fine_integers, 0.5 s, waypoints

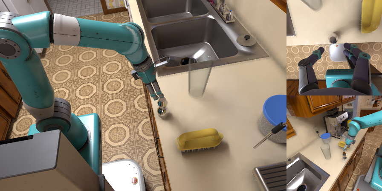R 87 -352 162, 1 -29 -96, -100 1 -2, 46, tips 0 -32 122, 10 29 123, -10 29 123. Camera -361 -289 678, 64 -2 -77, -15 -98 -10
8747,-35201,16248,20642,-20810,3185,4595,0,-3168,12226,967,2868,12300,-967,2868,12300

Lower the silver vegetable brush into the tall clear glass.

9649,-36037,12736,21573,-19523,3381,5184,0,-3389,12145,967,3292,12280,-967,3292,12280
